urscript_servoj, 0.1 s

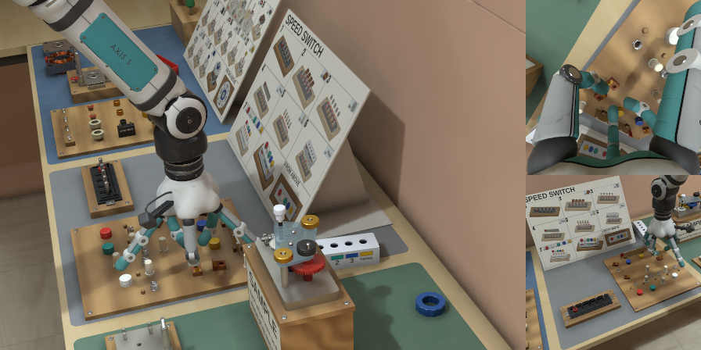R joints -10 44 101 0 35 -63, 588 95 847, 0 0 -100, 29 96 0, 31, tips 0 -24 132, 113 -37 129, 14 19 132, -14 19 132, -113 -37 129. Torso joints 720. Camera 335 -1027 1642, 28 82 -50, 93 -35 -6
servoj([-0.1752, 0.7759, 1.7652, 0.0029, 0.6025, -1.1067])
rq_move(205)
set_thumb([0.000, -0.024, 0.132])
set_index([0.113, -0.037, 0.129])
set_middle([0.014, 0.019, 0.132])
set_ring([-0.014, 0.019, 0.132])
set_little([-0.113, -0.037, 0.129])
set_torso([0.720])

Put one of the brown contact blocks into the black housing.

servoj([-0.1773, 0.7823, 1.7646, -0.0042, 0.5939, -1.1032])
rq_move(204)
set_thumb([0.000, -0.024, 0.133])
set_index([0.112, -0.037, 0.130])
set_middle([0.014, 0.019, 0.133])
set_ring([-0.014, 0.019, 0.133])
set_little([-0.112, -0.037, 0.130])
